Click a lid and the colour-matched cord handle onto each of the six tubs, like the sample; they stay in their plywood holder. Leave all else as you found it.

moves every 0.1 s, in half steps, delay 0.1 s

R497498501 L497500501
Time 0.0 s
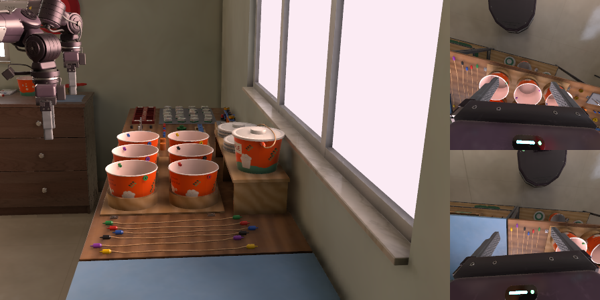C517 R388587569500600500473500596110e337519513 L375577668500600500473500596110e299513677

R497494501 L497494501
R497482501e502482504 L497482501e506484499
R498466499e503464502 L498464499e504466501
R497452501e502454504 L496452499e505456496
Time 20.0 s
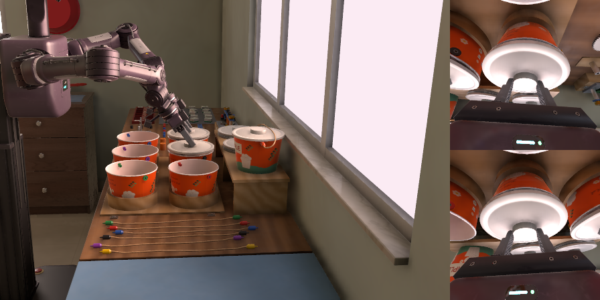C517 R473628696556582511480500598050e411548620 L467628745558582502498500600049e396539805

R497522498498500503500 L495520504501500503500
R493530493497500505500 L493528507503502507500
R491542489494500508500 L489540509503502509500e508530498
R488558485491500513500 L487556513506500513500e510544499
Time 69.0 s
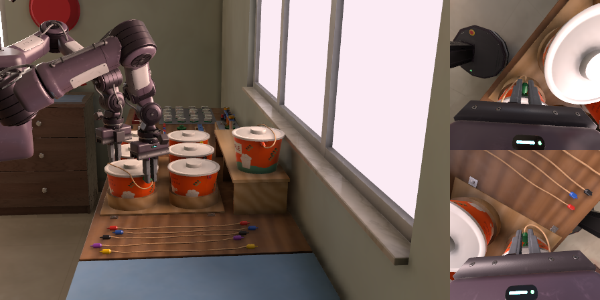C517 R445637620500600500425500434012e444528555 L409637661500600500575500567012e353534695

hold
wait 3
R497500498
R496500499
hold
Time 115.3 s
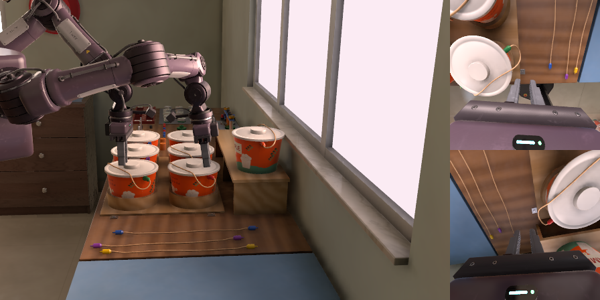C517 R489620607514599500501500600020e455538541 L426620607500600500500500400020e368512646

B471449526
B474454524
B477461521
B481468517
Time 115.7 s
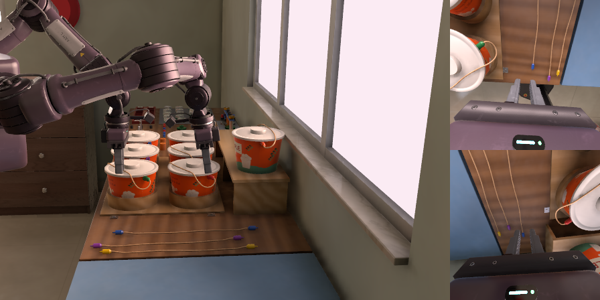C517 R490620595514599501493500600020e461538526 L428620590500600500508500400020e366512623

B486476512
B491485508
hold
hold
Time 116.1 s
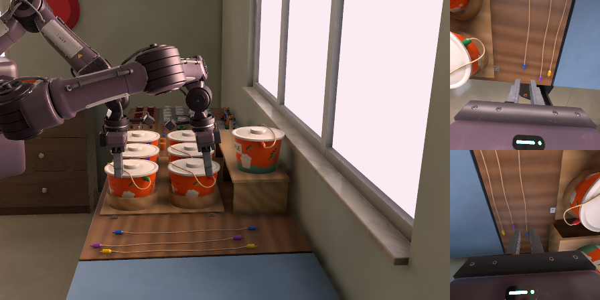C517 R491620589513599502489500599020e465538519 L429620582500600500512500401020e366512611

hold
hold
hold
hold
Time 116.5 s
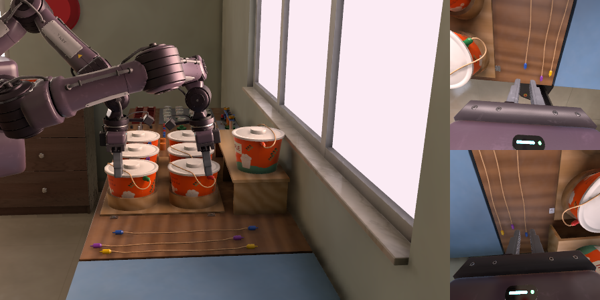C517 R490620590514599501489500599020e465538518 L428620583500600500512500401020e366512611

hold
hold
hold
R509508501e498500511 L497510501
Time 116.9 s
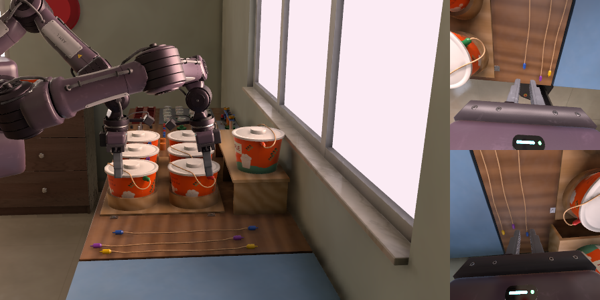C517 R491620590514599502489500599020e465538518 L428620582500600500512500401020e366512611

R523522501e499504516 L497522498
R540536505 L498538499
R555550508 L499552502e525544517
R564560509 L498562503e528558523
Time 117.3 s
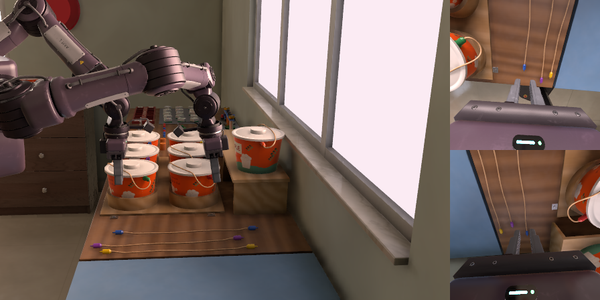C517 R498626590513599501489500599020e465539521 L429626582500600500512500401020e368514611

R568564509 L498564503e529564524
R570562511501498498500 L496564502e527568525
R565562510e487570563 L496566499e525574524
R552564506 L497566501e522578522
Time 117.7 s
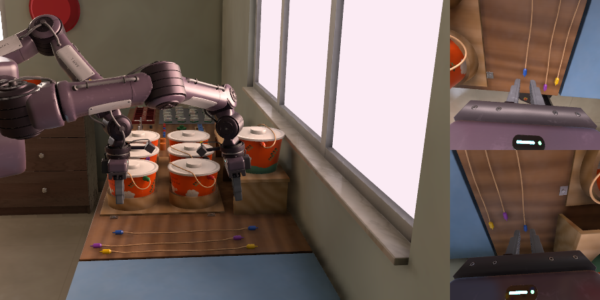C517 R514641593513599501489500599020e464548531 L429641583500600500512500401020e374528617

R537566503 L497564501500502500500e518576517
R519550503 L496552499e512568515
R504532501e481546533 L496536499e507552512
R495516497 L497518501
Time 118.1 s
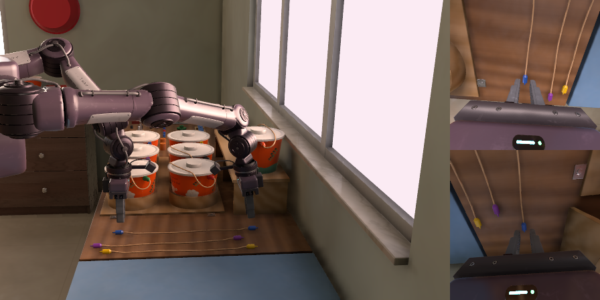C517 R522654594513599502488500599020e460561542 L429654583500600500511500401020e378543621

hold
R495496497
R495496497
hold
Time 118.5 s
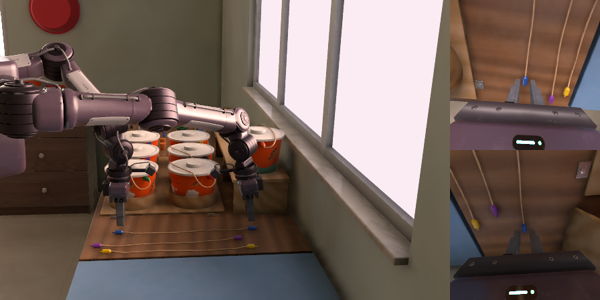C517 R522655594514599502489500599020e460564543 L429656583500600500511500401020e378547622

hold
R493496496
R492496494 L497498501
R491496496
L497498501
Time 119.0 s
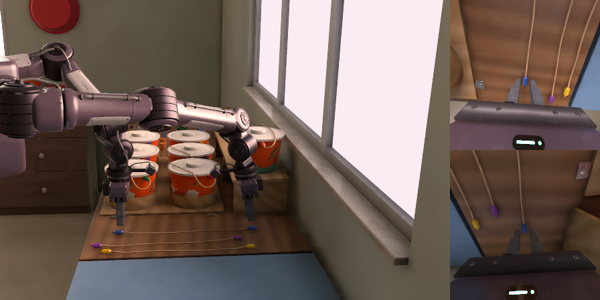C517 R521655594514599502489500599020e460564542 L429656583500600500511500401020e378546622

hold
hold
R495514497498500499500 L498514499
R496528495 L497528498e506534499
R496534495 L497534498e503544507
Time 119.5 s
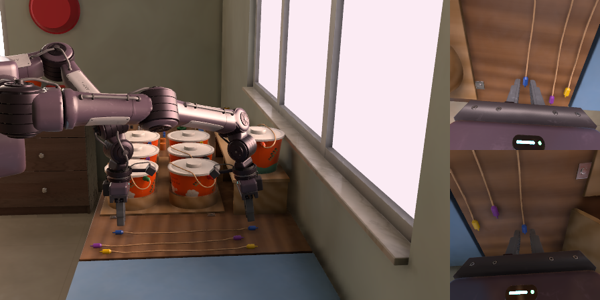C517 R521656594514599502489500599020e460565543 L429657583500600500511500401020e378547622

R496530495 L497530501e502536504
R492518497 L498518499
L497508498
R493498496
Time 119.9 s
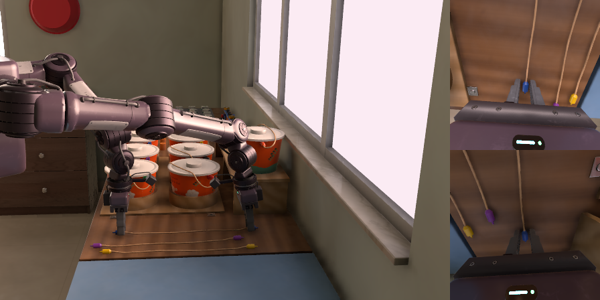C517 R522663594514599501489500599020e457570546 L429663583500600500511500401020e379554622

hold
hold
hold
R493498496500498500488 L497500501501498498488
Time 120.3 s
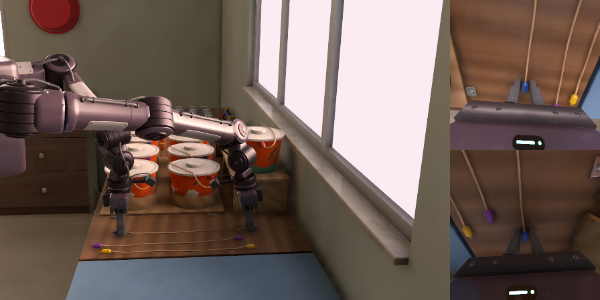C517 R522663594514599501489500599020e457570546 L429664583500600500511500401020e379554622

hold
hold
hold
hold
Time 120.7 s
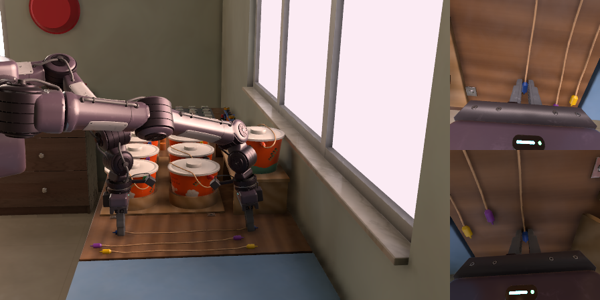C517 R522664593514599501488500599012e457570547 L429664583500600500511500401012e379555622

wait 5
R492496494
hold
hold
hold
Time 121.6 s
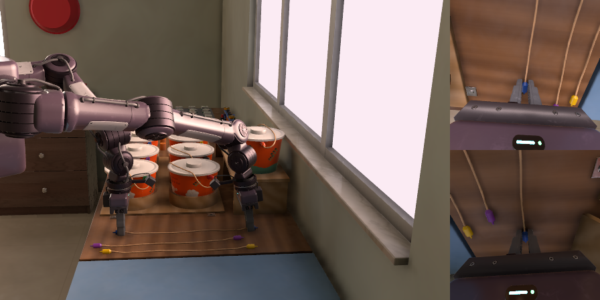C517 R522663593514599501488500599012e457570546 L429664583500600500511500401012e379555622

R489478495 L500480500
R483458496 L503458502
R477432494500494500500 L499434509500492500500
R467416495500484500500 L493416517499484502500
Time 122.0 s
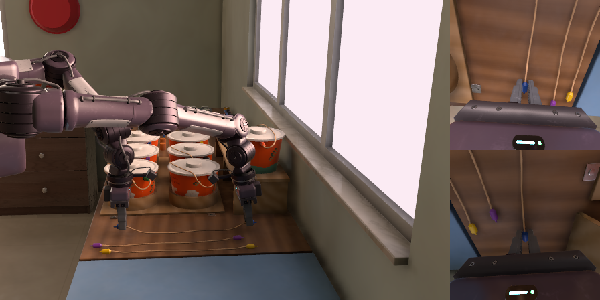C517 R520658593514599501487500599012e460566542 L429658584501600500512500401012e378552623

R458402498500474500500 L487404527499476502500
R451398501499468502500e512436457 L482400534500468500500
R451398501499466502500e504438469 L480400537500466500500e462446528
R450400500499466502500e499442473 L481400540500466500500e460432517
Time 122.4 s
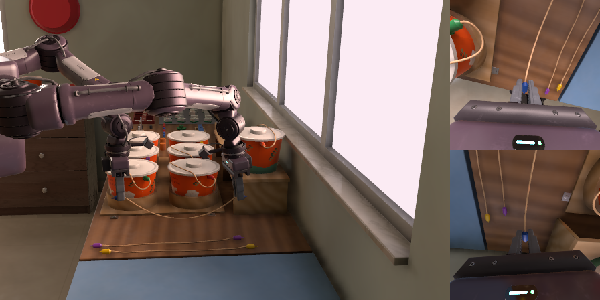C517 R512636593514599505467500594012e465552529 L427637590501600500532500405012e372541630

R444402501500460500500e494438472 L478404543500460500500e455424511
R437408501500452500500e488432475 L473410547499452502500e453434512
R425426501499444502500e487440477 L468426558499444502500e446450519
R418446503499438502500e489458476 L465446568500438500500e446462524
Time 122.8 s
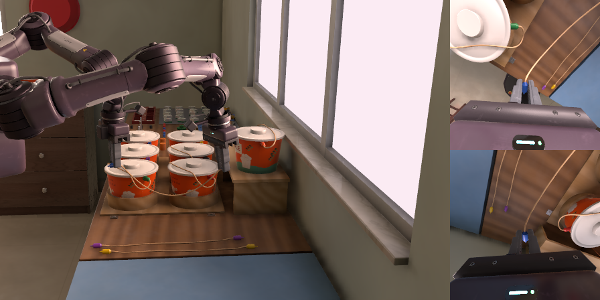C517 R497614594511599510433500574012e464534518 L421614602501600500566499425012e357523635

R418466503500436500500 L462466571500434500500e447472522
R418478503500436500500 L462480568500434500500e450480522
R417490502499434502500 L462490568502436501500e453496527
R418496501499434502500 L461496570502436501500e457506529
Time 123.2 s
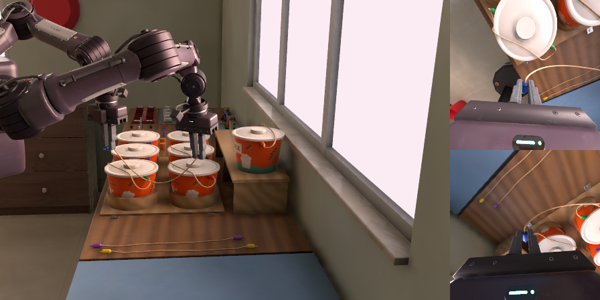C517 R481609594506599513408501539012e463530513 L415609615501600500592499461012e348519640

R418500501500434500500 L461502570500434500500e457500522
R417498502500436500500 L462500568500434500500e456498519
R418498501500436500500 L460500567500434500500e458508523
R418498501500434500500 L460500567500436500500
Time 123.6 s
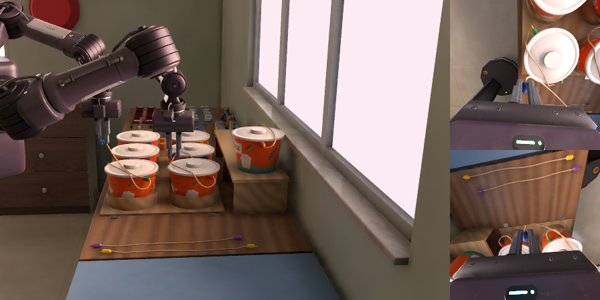C517 R464609595499599514401501489012e462528511 L407609631500600500599500511012e337519645

R418500501499436502500 L462500568502436501500
R422500501499438502500 L463500567502438501500e468506512
R436500498500450500500 L469500554500450500500e474494502
R453500498500464500500 L478500536500464500500e483496501
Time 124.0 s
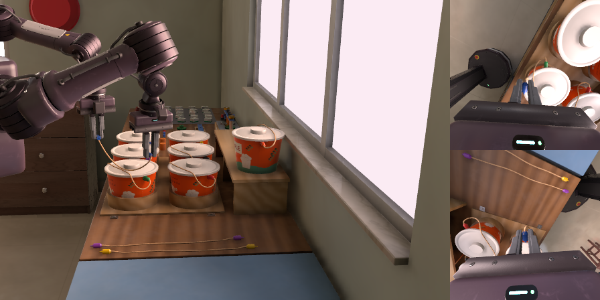C517 R447609595493599511417500444012e461526514 L399610646500600500583500555012e327521650

R475500498500480500500 L489500517500480500500
hold
hold
L499498497
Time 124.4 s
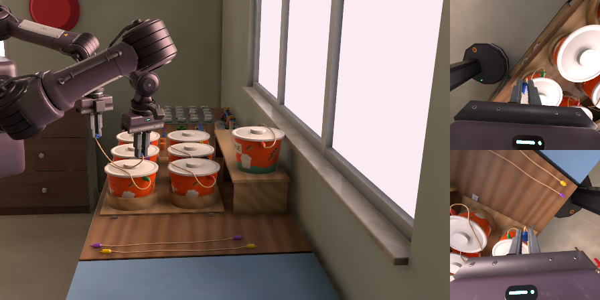C517 R442609595492599510425500434012e460525515 L397610649500600500576500565012e324521650

R499498497
hold
hold
R503500499 L498498496
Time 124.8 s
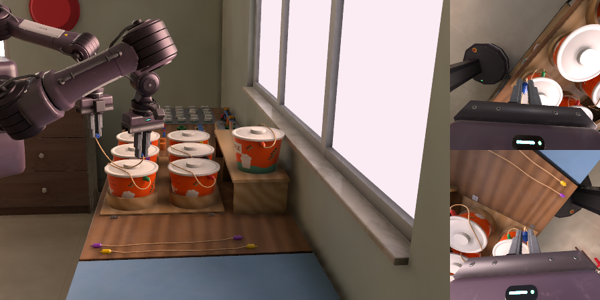C517 R442609595491599510424500435012e460525515 L397610649500600500576500565012e324521650

R504500501
L499498497
hold
hold
hold
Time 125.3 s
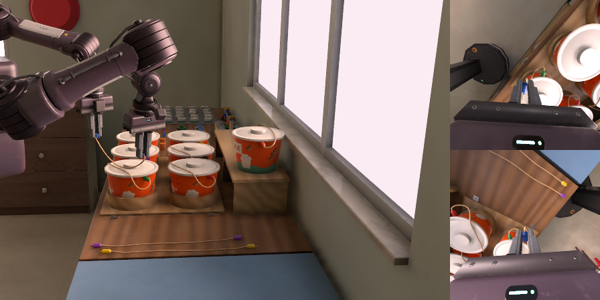C517 R443610595491599510424500435012e460525515 L397610649500600500576500565012e324521650

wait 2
B503503500
B508509500
B513517500
B519524500
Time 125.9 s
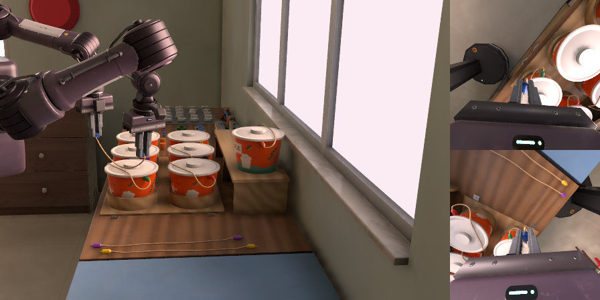C517 R443609596491599511424501435012e460525517 L397609650500600501576500565012e324521652

B524531500
B529536500
B533541501
B536544501
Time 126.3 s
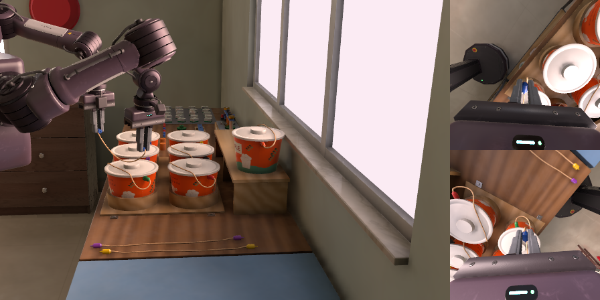C517 R441610614491599510424500435012e458525534 L395610667500600500576500565012e322521669

B539548500
B541551500
B542552501
B542552501
